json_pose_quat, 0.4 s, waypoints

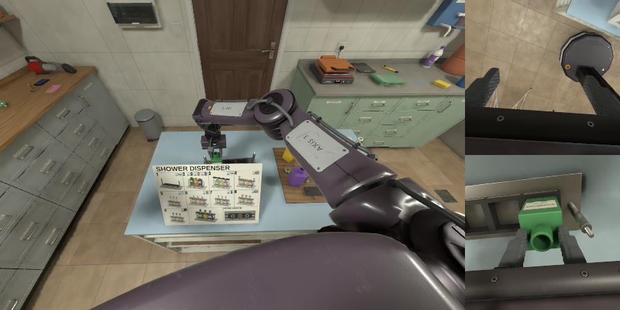R 614 -86 134, -1 -1 -100, 23 97 -1, 40. L 327 486 456, 0 0 -100, 0 -100 0, 110. Base. Head -17 52. Camera 129 -20 753, 59 -19 -79, -30 -95 0
{"right": {"position": [0.614, -0.086, 0.134], "rotation": [0.003, -0.115, -0.993, 0.004], "gripper": 0.040}, "left": {"position": [0.327, 0.486, 0.456], "rotation": [0.001, 1.000, 0.000, -0.001], "gripper": 0.110}, "base": [0.000, 0.000, 0.000], "head": [-0.304, 0.906]}

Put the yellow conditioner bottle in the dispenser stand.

{"right": {"position": [0.611, -0.104, 0.163], "rotation": [0.003, -0.134, -0.991, 0.001], "gripper": 0.045}, "left": {"position": [0.326, 0.486, 0.456], "rotation": [0.000, 1.000, 0.000, -0.001]}, "head": [-0.301, 0.906]}
